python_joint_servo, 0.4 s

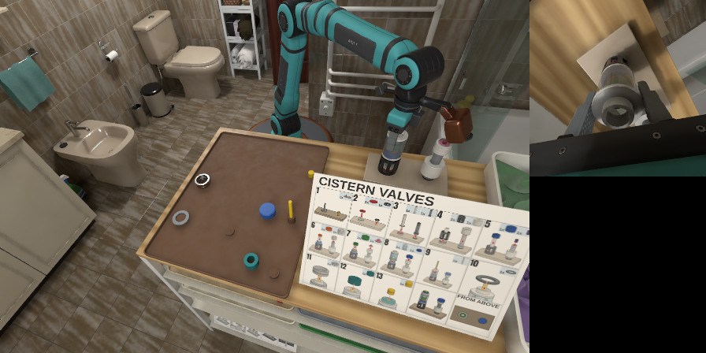R joints -18 10 81 0 89 -22, 726 219 144, 0 0 -100, -64 77 0, 56. Base. Camera 1304 -191 737, -67 2 -74, 15 98 -11
arm.servo_j([-0.317, 0.174, 1.418, 0.002, 1.547, -0.378])
arm.gripper.move(0.056)
base.move(0.000, 0.000, 0.000)

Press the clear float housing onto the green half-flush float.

arm.servo_j([-0.317, 0.174, 1.432, 0.002, 1.532, -0.378])
arm.gripper.move(0.044)
